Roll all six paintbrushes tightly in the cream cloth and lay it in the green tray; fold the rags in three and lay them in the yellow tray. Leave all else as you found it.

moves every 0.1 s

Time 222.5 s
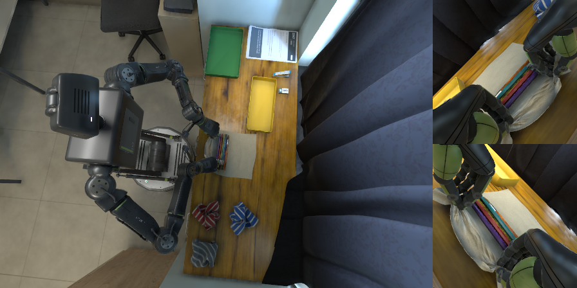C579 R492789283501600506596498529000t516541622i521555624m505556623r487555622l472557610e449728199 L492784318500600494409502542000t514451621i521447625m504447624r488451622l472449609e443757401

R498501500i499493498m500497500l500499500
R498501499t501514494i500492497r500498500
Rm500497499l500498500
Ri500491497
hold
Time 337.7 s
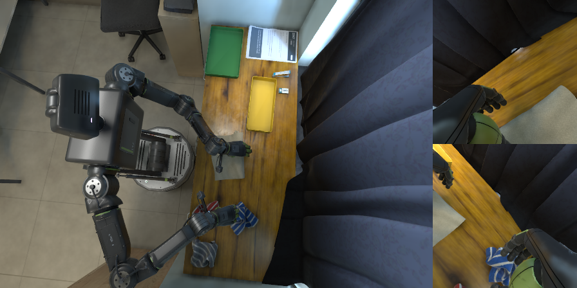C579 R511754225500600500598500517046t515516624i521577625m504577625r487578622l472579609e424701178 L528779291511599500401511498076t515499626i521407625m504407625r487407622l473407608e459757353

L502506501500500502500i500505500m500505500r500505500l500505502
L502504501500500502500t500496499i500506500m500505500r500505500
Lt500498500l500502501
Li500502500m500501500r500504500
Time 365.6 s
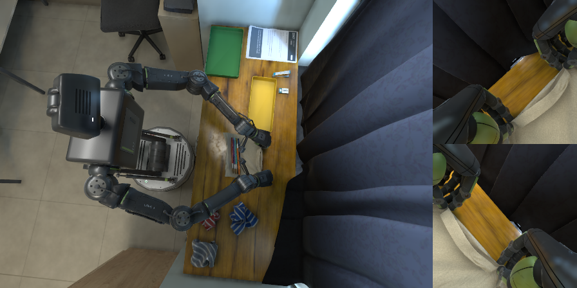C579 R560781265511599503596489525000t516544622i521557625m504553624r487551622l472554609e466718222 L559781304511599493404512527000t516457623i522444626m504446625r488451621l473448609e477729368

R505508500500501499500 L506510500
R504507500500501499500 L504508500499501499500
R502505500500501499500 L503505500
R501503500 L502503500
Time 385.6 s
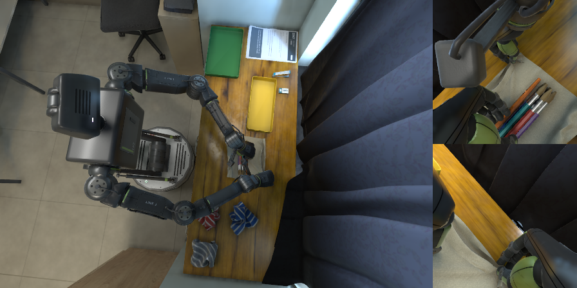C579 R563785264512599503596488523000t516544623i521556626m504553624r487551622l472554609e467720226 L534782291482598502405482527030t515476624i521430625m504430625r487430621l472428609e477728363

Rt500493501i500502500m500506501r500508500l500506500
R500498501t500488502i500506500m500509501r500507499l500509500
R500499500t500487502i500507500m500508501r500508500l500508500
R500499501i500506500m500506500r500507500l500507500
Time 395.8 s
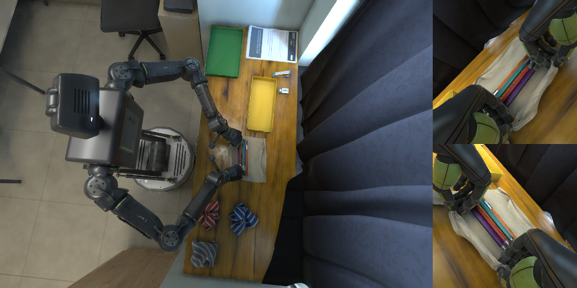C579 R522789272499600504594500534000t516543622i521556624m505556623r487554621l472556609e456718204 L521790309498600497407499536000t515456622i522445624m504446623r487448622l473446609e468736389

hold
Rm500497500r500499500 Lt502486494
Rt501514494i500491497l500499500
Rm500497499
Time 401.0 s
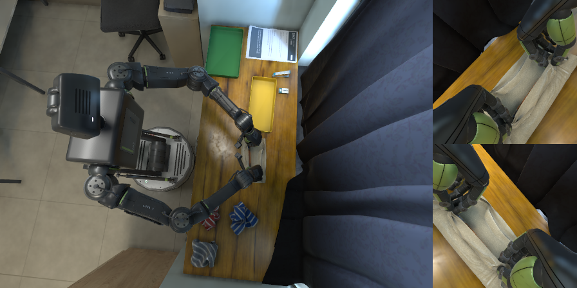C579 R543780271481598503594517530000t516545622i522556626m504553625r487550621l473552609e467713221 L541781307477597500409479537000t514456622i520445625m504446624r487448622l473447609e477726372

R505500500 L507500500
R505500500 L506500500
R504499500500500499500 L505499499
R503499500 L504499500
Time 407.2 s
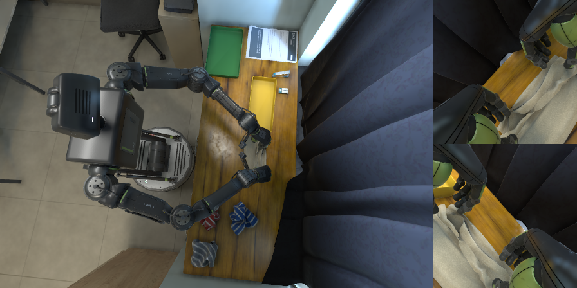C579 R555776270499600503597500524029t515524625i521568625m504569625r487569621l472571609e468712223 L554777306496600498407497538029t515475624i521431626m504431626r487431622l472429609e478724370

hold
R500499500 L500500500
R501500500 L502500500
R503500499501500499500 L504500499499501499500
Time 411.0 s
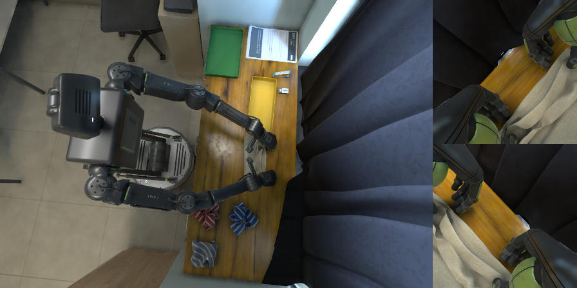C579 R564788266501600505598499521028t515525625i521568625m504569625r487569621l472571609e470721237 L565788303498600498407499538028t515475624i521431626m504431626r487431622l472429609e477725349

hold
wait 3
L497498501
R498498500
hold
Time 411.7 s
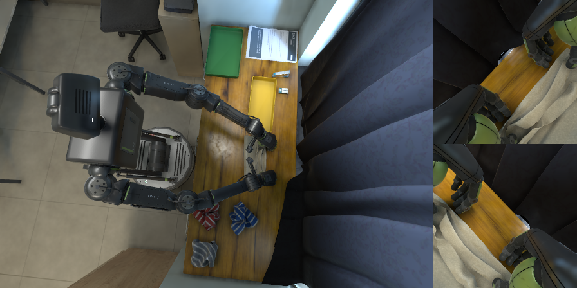C579 R564788266501600504598498521028t515525625i521568625m504569625r487569621l472571609e470721237 L565788303498600498407499538028t515475624i521431626m504431626r487431622l472429609e477725350

hold
Ri500499500m500499500r500499500l500499500 Li500501500m500501500r500501500l500501500
hold
Rt500503500r500494500l500494500 Lt500498500i500502500r500502500l500502500
Rt501508498i500497499m500499499r500497500l500498500 Lt500494499i500504499m500502499
Rt500502500i500499500m500499500r500495500l500495500 Lt500499500i500501500m500501500r500503500l500502500
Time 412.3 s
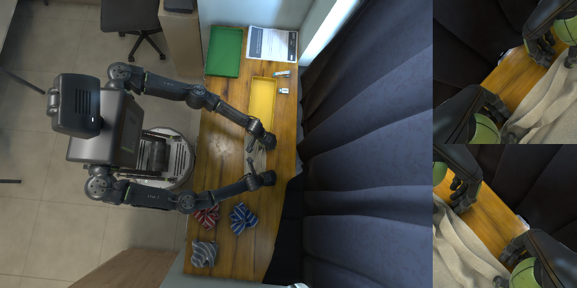C579 R565788266501600505598498521022t515530624i521566625m504568625r487565621l472567609e470721237 L565788303498600498407499538022t515471624i521434625m504433625r487433622l472431609e477725350

R498499500t500504499i500498500m500498500 L498498500t500496499i500503499m500502499r500502500
R498499500499501500500t500497501i500500501r500498500l500498500 L499499500499500501500t500502500i500499500m500499500r500503500l500503500
Rt500503500i500499500r500499500l501499500 Lt500497500i500502500m500501500r500505500l500505500
Rt500500501i500498500m500498500 Lt500498501i500503501m500504501r500503500l500503500
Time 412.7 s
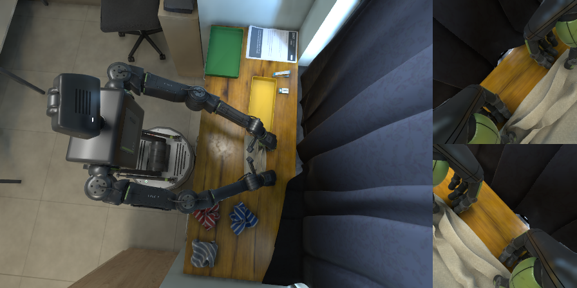C579 R565788266501600504598499520020t515530624i521566625m504566625r487563621l472564609e470721237 L565789303497600497407499538021t515470624i521435625m504434625r487437622l472435609e477724348

Rt500502500m500499500r500498500l500498500 L498498500
Rt500501500i500498500m500498500r500499500l500499500 Lt500498500i500502500m500501500r500503500l500503500
Rt500502500m500500501r500498500l500498500 Li500502500m500503500r500501500l500502500
R498499500t500506499i500498500m500499500r500498500 L498499501t500497499i500503499m500502499r500506500l501506500
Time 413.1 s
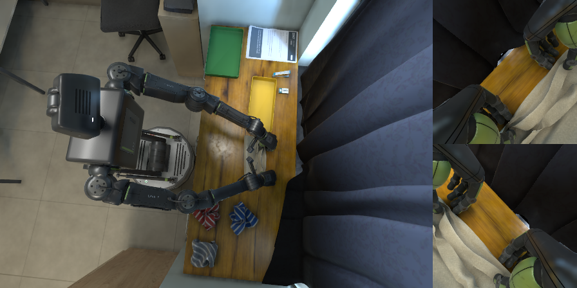C579 R565788266501600504598499520017t515532624i521563625m504565626r487561621l473563609e470721237 L565789303497600497407499538014t515468624i521439626m504438626r487440622l472438609e477724346

Rt501510497i500495499m500498499l500498500 Lt500499500i500503500m500503500r500501500l501501500
Rt501511497i500494499m500496499r500498500l500498500 Lt500499500r500504500l500504500
Rm500497499 Lt500495499i500503499m500501499
Ri500497499 Lt501490497i500506498m500503499r500504500l500504500
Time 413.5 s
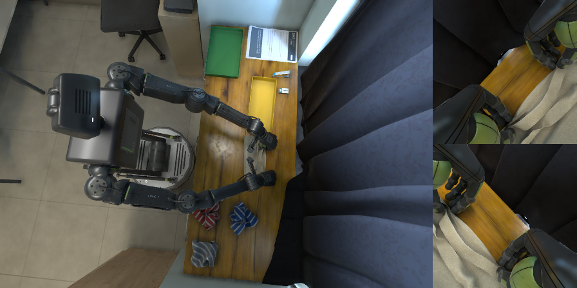C579 R565788265501600504598499520001t516543622i521558624m504561624r487558621l472560609e470721237 L566789303497600497407499538008t515464623i521443625m504440625r487444622l472442609e477724345

Rt500503499i500498499m500498499r500498500l500498500 Lt501490497
Rm500498500
L498499501m500502499
Li500503499r500501500l500501500
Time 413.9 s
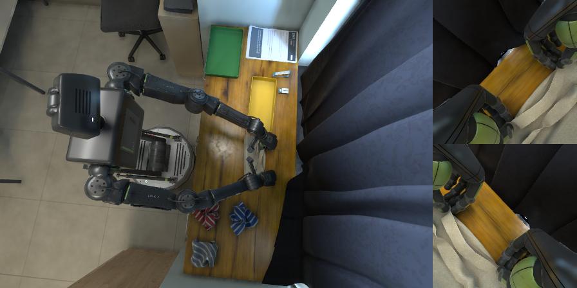C579 R565788266501600504598499520000t516544621i521558624m504559624r487557621l472559609e470721237 L566789303497600497407498538000t516459622i521445624m504443624r487446622l472444609e477723344

Lm500501500
Ri500497500r500499500
Lt500496499
Ri500497499l500499500
Rt500503500m500499500 L498498501m500501500
Li499504499r500501500l500501500
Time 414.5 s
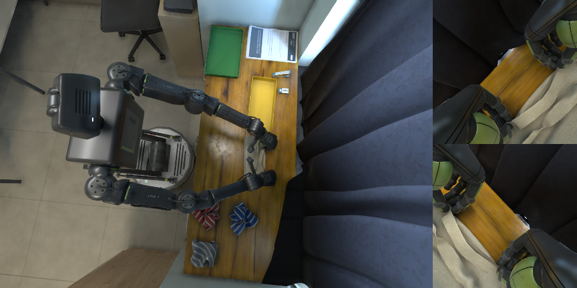C579 R565788266501600504598499520000t516544621i521557624m504559624r487556621l472558609e470721237 L566789303497600497407499537000t516458622i521444624m504444624r487447622l472445609e477723342

Lt500496499
Rt500503499i500497499m500499500r500499500l500499500
R498499501t500504499i500496499 Lt501495499i500505499m500501500r500501500l500501500
Rm500499500l500499500
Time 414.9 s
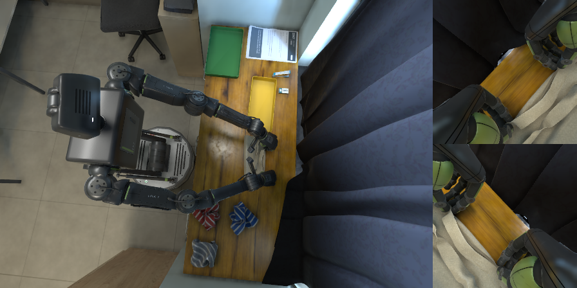C579 R565788266501600504598499520000t515544622i521557624m504558624r487555621l472557609e470721237 L566789303497600497407499537000t516459623i521445625m504445624r487448622l472446609e476722341

Rr500499500l500499500
Rm500499500l500499500 Lt501494498i500506498m500502499r500501500l500501500
Rt501504498i500496499m500499500r500498500
Rl500499500 Lr500501500
Rm500499500
hold
Rt501505499i499495499 Lt500492497i499506498
Rt502511496i499492497m500498499 Lt501486494i499510496m501503499
Rt502513495i499491497m500497499 Lt502484494i499511496
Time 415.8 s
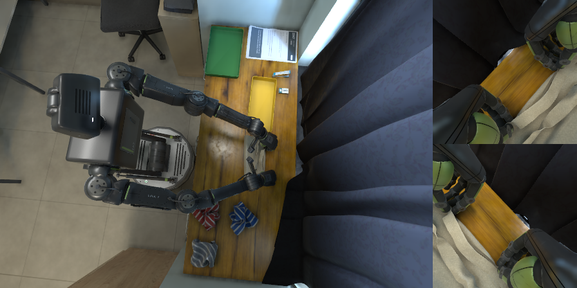C579 R565788266501600504598499520000t515548621i521555625m504555624r487553621l472555609e470721237 L566789303497600497407499538000t516458623i521445625m504446624r487449622l472447609e476722341

Rt502513494i499490496r500499500l500499500
Rm500497499 Lm500503499l500501500
Ri499490496 Lt502484493i499512495m500504499r500501500
Li499513495
Ll501501500
Lr500501500
hold
Lt502483493m500504498
hold
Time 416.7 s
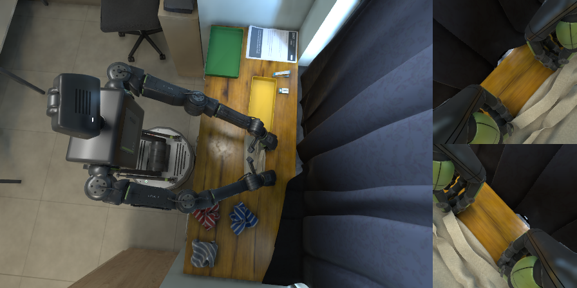C579 R565788266501600504598499520000t514549621i521556625m504554624r487552621l472554609e470721237 L566789303497600497407499538000t516458623i522444626m504447624r487451622l473449609e476722341

hold
R497497500500500499500 L496497501
R496496500 L496496501500500499500l500501500
R496495500 L496495502
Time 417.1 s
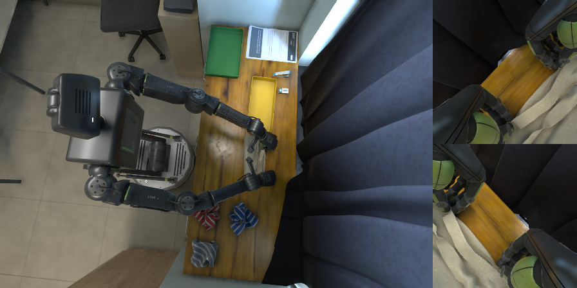C579 R564788265501600504598498520000t514549621i521556625m504554624r487552621l472554609e470721235 L566788303498600497407499538000t516458623i522444626m504447624r487451622l473449609e477723344

R496494502500500499500 L495494502499500499500
R496492501 L495492501499500499500
R496492500500500499500 L495492502500500498500e503499516
R495491501500499498500 L495491501
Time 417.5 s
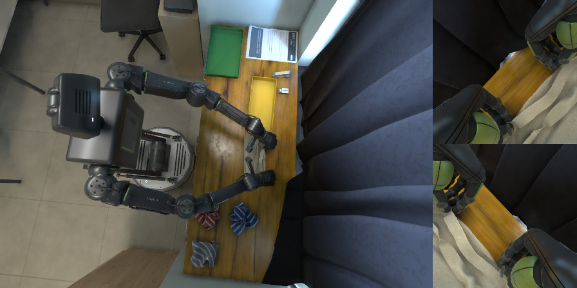C579 R563785266503600504598496520000t514549621i521556625m504554624r487552621l472554609e469719232 L565786303500600497407501538000t516458623i522444626m504447624r487451622l473450609e478724352

R495492500 L495492501499500499500
R496493500t501494504i500497501m500498502r500495500l500495500 L495492500499500499500
hold
R498497500t501497503i500495500m500496501l501496500
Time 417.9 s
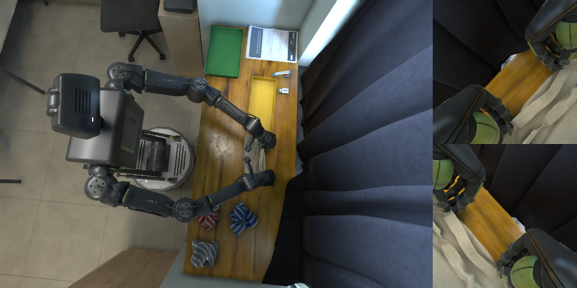C579 R562783266504600504598495521000t514544624i521555626m504553626r487548622l472550609e469718229 L564784303501600496407502538000t516458623i522444626m504447624r487451622l473450609e478724357

Rt501502499i500495498m500498499r500502500l501502500
Rt502510496i500492497m501497498
Rt501503499i500496499m500499499r500503500
Rt501503500i500495499
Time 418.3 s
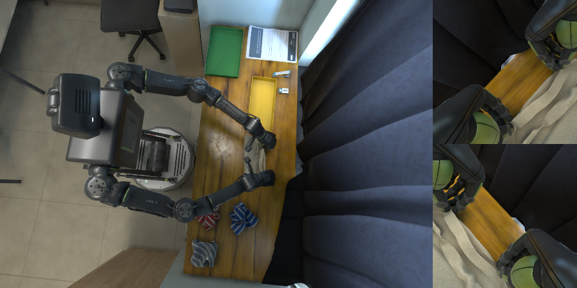C579 R562783266504600504598495521000t514545624i521554626m504552625r487550621l473552610e469718229 L564784303501600496407502538000t516458623i522444626m504447624r487451622l473450609e478724357

R498498500t501503499 L498497501
R498497500t501503499 L497496501
R497496500t501500499i499498499m500501500r500503500l500503500 L497495501
R497495500t501493500i500504500m500505500r500507500l499507500 L496494501
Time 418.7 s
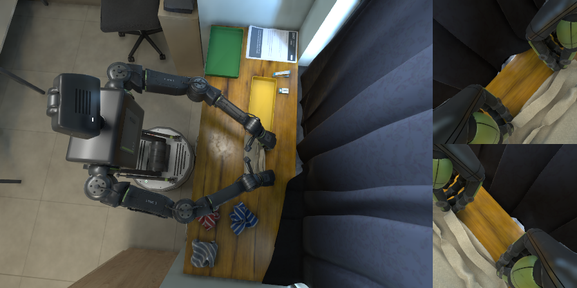C579 R562782265504600504598495521000t514543624i521553626m503552625r487552621l473554609e469717228 L563783303501600496407502538000t516458623i522444626m504447624r487451622l473450609e478724358

R497494499500500499500t500489500i500507499m500508500r500508500l500509500 L495493501500500499500
R496493499t500491500i500506499r500507500l500506500 L495492502
R496494499t500492500i500507499m501507500r500507500l500507500 L495492502499500499500
R496494499t500493500i500507500m501507500r500507500l500507500 L496492501
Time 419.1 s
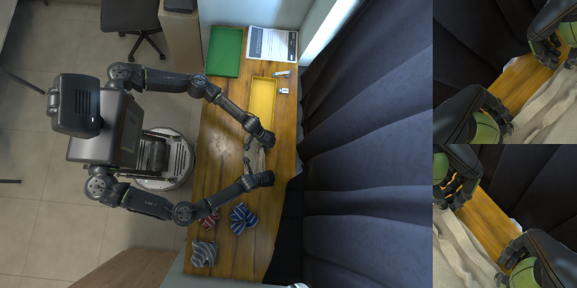C579 R561780265505600504598495521014t515532624i521561625m504561625r487562621l472564610e468716226 L562780303502600495407504538000t516458623i522444626m504447624r487451622l473450609e479723362

R496494499501500499500i500506500r500506500l500506500 L496493501
R497493498t500493500i500507500m500506500r500506500l500506500 L495492500
R497493498 L495492501500500499500
R496493500t500495500i500505500m500505500r500505500l500505500 L496492502
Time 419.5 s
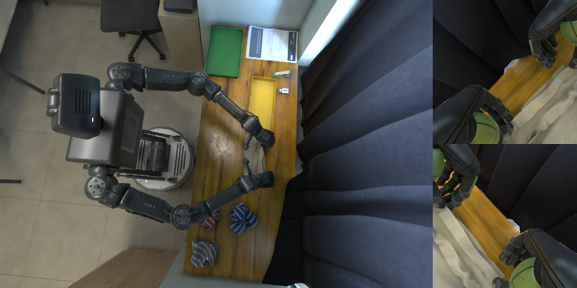C579 R561778264506600505598494521027t515526624i521568625m504568625r487568621l472570610e467715223 L561778303503600495407504538000t516458623i522444626m504447624r487451622l473450609e479723365

R496494500 L496493502
R497496499t500497500i500503500m500503500r500503500l500503500 L496494501
R498497499500500499500 L497496500
R498497500 L498497500
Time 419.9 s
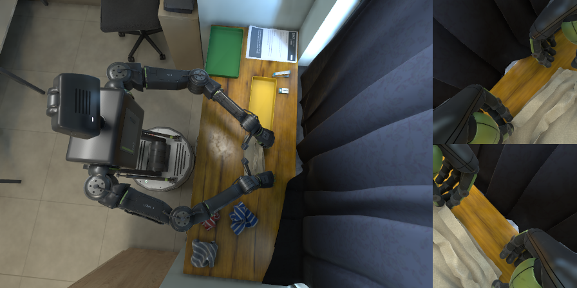C579 R560777264506600505598493521035t514522624i521572625m504572625r487572621l472574610e467714222 L560776304503600495407505538000t516458623i522444626m504447624r487451622l473450609e479722367

L498498500499500499500
hold
L499499501500500500500
hold
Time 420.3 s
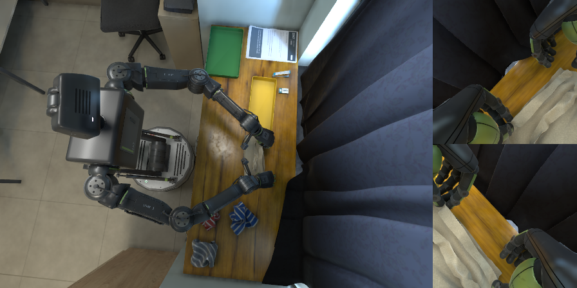C579 R560776264506600505598493521035t514522624i521572625m504572625r487572621l472574610e467714221 L560775304504600495407505538000t516458623i522444626m504447624r487451622l473450609e479722367

hold
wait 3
L499499500
hold
hold
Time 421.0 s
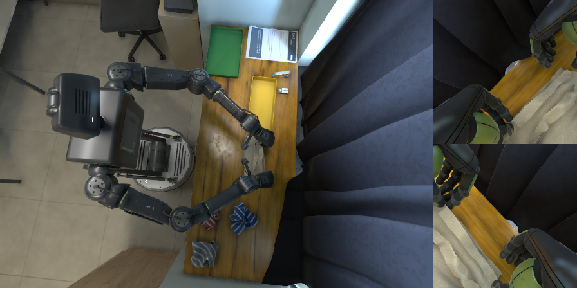C579 R560776264506600505598493521035t514522624i521572625m504572625r487572621l472574610e467714221 L560775303503600495407505538000t516458623i522444626m504447624r487451622l473450609e479722367

hold
L498498501
L497498501
L496497501
L494497501
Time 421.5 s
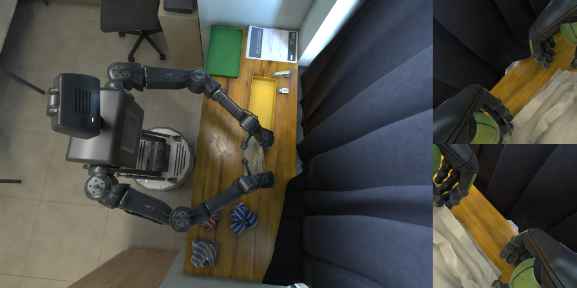C579 R560776264506600505598493521035t514522624i521572625m504572625r487572621l472574610e467714221 L559775304503600495407505538000t516458623i522444626m504447624r487451622l473450609e479722368

L493496502
L493496502
L493496502
L492497501
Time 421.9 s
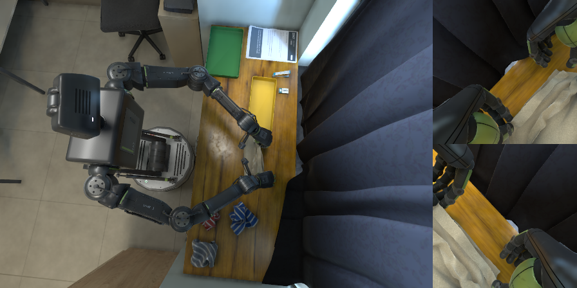C579 R560776264506600505598493521035t514522624i521572625m504572625r487572621l472574610e467714221 L556774304504600495407505538000t516458623i522444626m504447624r487451622l473450609e478722371

L492497501
L492497502
L492497502
L491498501
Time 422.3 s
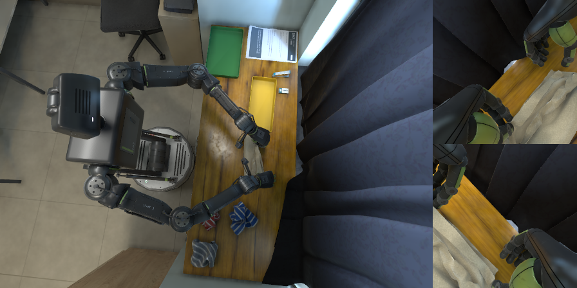C579 R560776264506600505598493521035t514522624i521572625m504572625r487572621l472574610e467714221 L553773305504600495407505538000t516458623i522444626m504447624r487451622l473450609e478723374

L492499501
L492499502
L492499502
L492499501
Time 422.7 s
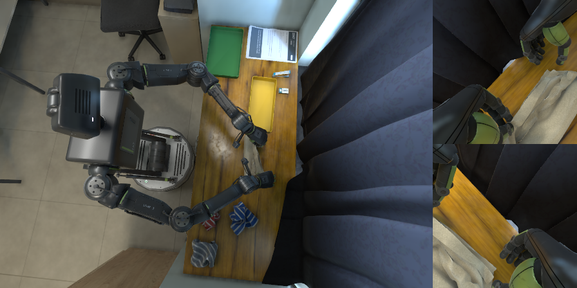C579 R560776264506600505598493521035t514522624i521572625m504572625r487572621l472574610e467714221 L550773305504600495407505538000t516458623i522444626m504447624r487451622l473450609e477723376

L493499501
L494499501
L495499501
L496498501e500497502
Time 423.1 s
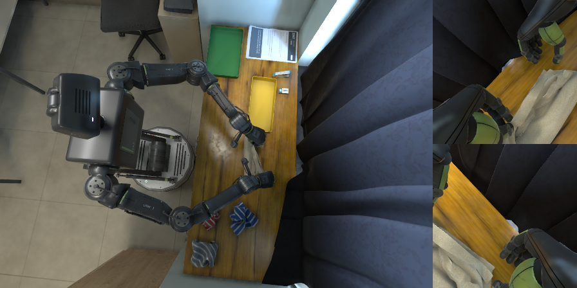C579 R560776264506600505598493521035t514522624i521572625m504572625r487572621l472574610e467714221 L548773305503600495407505538000t516458623i522444626m504447624r487451622l473450609e476724378

hold
L499498500
hold
hold
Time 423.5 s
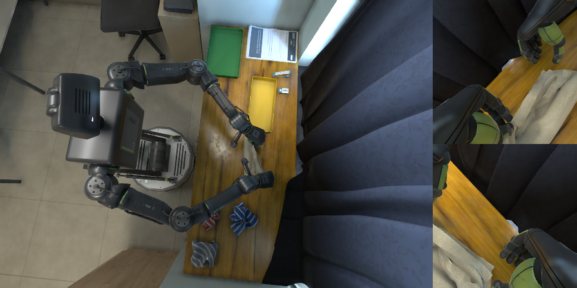C579 R560776264506600505598493521035t514522624i521572625m504572625r487572621l472574610e467714221 L548773305503600495407505538000t516458623i522444626m504447624r487451622l473450609e477723378

hold
Rt501501500i499501500
R499499502500501501500t501505500i499499500m500499500
R499500503t501500500i500501500m500501500r500498500l501499500
R500500504500501501500t500505500i500498500m500499500
R500500505499502502500t500501500i500497500m500497500r500497500l500497500
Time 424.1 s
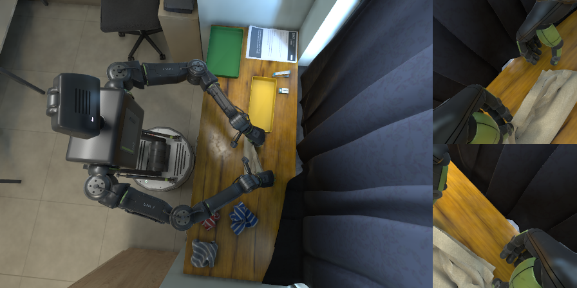C579 R560777265505600505598494520033t515524624i521572625m504572625r487571621l473573610e467714223 L548773305503600495407505538000t516458623i522444626m504447624r487451622l473450609e477723378

R500500506499502502500
R500500506500502502500t500501500i500500501m500499500
R500501505500502502500t500499500i500500501m500499500
R500501506499502502500t500502500i500499500r500498500l500498500
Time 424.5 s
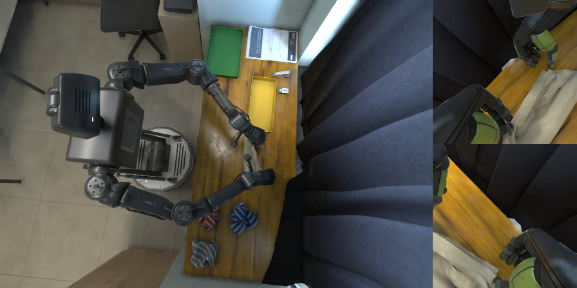C579 R561778267502600504599498516029t515526624i521570626m504569625r487569621l472571610e469714227 L548773305503600495407505538000t516458623i522444626m504447624r487451622l473450609e477723378

R500501506499502502500t500499500i500497499r500499500
R501500505500502501500t500504499i500496499m500499500r500498500
R500501505500502501500t500502500i500496500m500497500r500498500l500498500
R500502505500502501500t500505499i500498500m500499500
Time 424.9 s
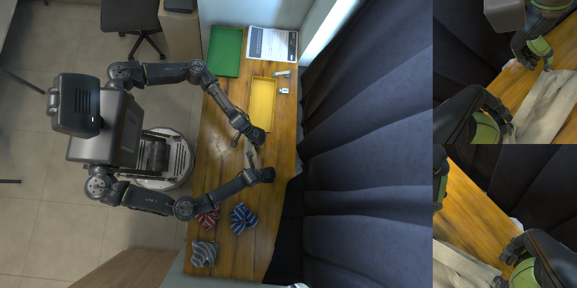C579 R561778269500600504599500514025t515528624i521567625m504568625r487567621l472569610e470714231 L548773305503600495407505538000t516458623i522444626m504447624r487451622l473450609e477723378

R499502505499501501500t501512497i500495499m500497499
R499502504499501501500t500500501i500499500m500499500
R499503503t500502500i500498500m500498500
R499504502t499494502i500502501m500501501
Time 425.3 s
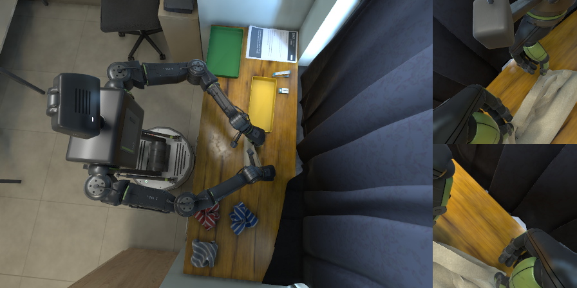C579 R561780271498600503599502512017t516533623i521564625m504565625r487566621l472568610e471715234 L548773305503600495407505538000t516458623i522444626m504447624r487451622l473450609e477723378

R499504501m500500501
R499504502
R499504501m500499500
R499504501t500499500
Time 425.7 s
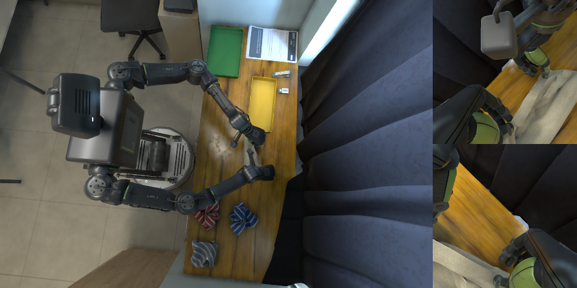C579 R562782272498600503599502512020t515530624i521565625m504565626r487566621l472568610e471716236 L548773305503600495407505538000t516458623i522444626m504447624r487451622l473450609e477723378

R498505501
R498505500
R498505499
R499504500
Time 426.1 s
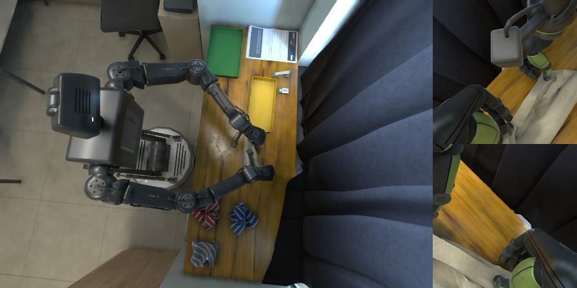C579 R562785272498600503599502512021t515529624i521565625m504565626r487566621l472568610e471718237 L548773305503600495407505538000t516458623i522444626m504447624r487451622l473450609e477723378

R499504500
R498503500
R498502500
R498501500
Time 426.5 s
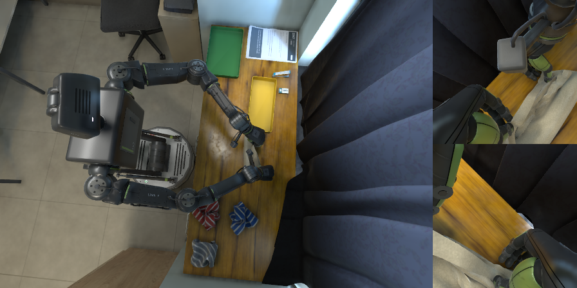C579 R562787272498600503599502512021t515529624i521565625m504565626r487566621l472568610e471719238 L548773305503600495407505538000t516458623i522444626m504447624r487451622l473450609e477723378

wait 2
R498499500
hold
Rr500499500l501499500
R498499501500499500500
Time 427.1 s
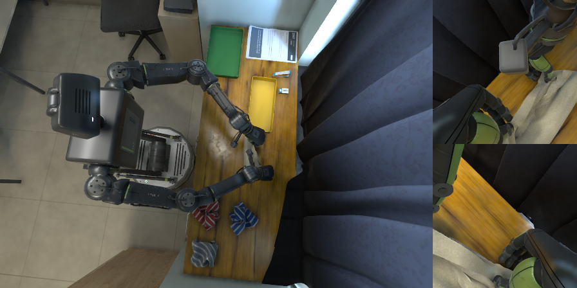C579 R562788272498600503599502512021t515529624i521565625m504565626r487565621l472567610e470719238 L548773305503600495407505538000t516458623i522444626m504447624r487451622l473450609e477723378

R498499501500497500500t500502500i500498500m500499500r500493500l500493500
R497500501500496501500t501506499i500496499m500498499
R497500501499496501500t500501500i500499500m500499500
R497499501499496500500t500504499i500498499m500498499r500498500
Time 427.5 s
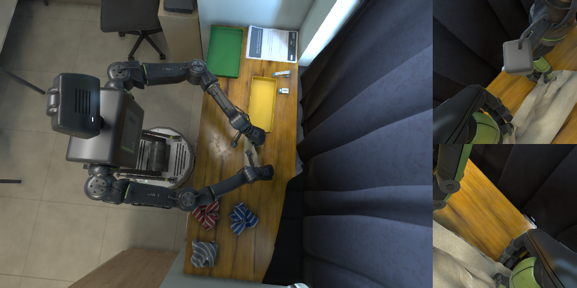C579 R561788272497600502598503518016t515532624i521562625m504563625r487559621l472561610e470720239 L548773305503600495407505538000t516458623i522444626m504447624r487451622l473450609e477723378

R497499501500496500500t500507498i500496499m500497499l500499500
R497499500500497500500t501509497r500499500
R497499500500498500500i500496499
R497498500500498500500t500504499m500498500r500499500l501499500
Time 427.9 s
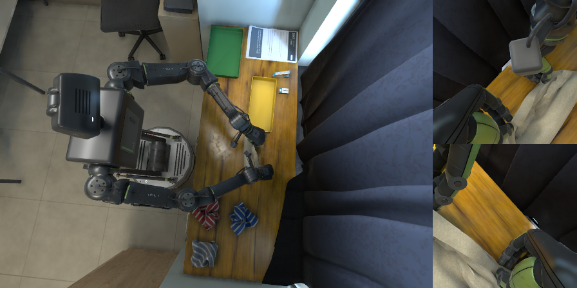C579 R561789272497600502598503522004t516540621i521558624m504561624r487558621l472560610e470720238 L548773305503600495407505538000t516458623i522444626m504447624r487451622l473450609e477723378

R497498500500498500500
R497498500500498500500i500499500r500499500
R497499500500498500500t500501500i500499500m500499500r500499500l500499500
R497499500t500501500i500498500r500498500l500498500
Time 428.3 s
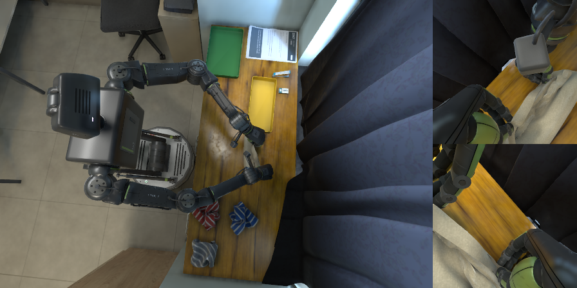C579 R560789272496600501597503525001t516542621i521557624m504559624r487557621l473559610e470720238 L548773305503600495407505538000t516458623i522444626m504447624r487451622l473450609e477723378

R497498500500499499500m500499500
R497498499t500502500m500499500
R497499499i500498500m500498500r500499500l500499500
R497499500
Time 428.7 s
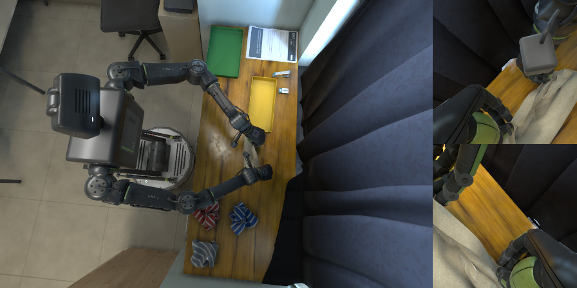C579 R560789272497600501597502525000t516542622i521556624m504557624r487555621l473557610e470720236 L548773305503600495407505538000t516458623i522444626m504447624r487451622l473450609e477723378

Rt500503499i500497499r500498500l500499500
R497498500m500499500l500498500
Ri500497499m500499500
hold
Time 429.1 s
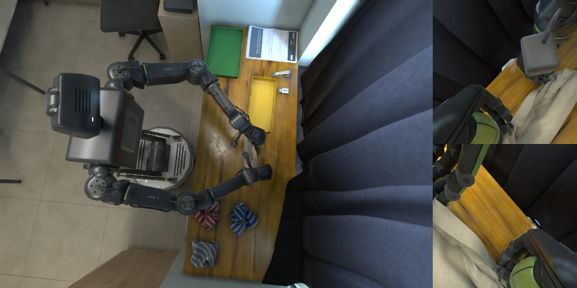C579 R559788272497600501597502525000t516542622i521556624m504556624r487554621l473555610e470720235 L548773305503600495407505538000t516458623i522444626m504447624r487451622l473450609e477723378

R498499500
hold
Rt500504499
Rm500499500
hold
Ri500496499r500499500
hold
Rl500499500
Rt500504499m500499500
Ri499496499
Rr500499500
Rt501507498i499494498m500498499
Rt502513494i500490496m500496498l500499500
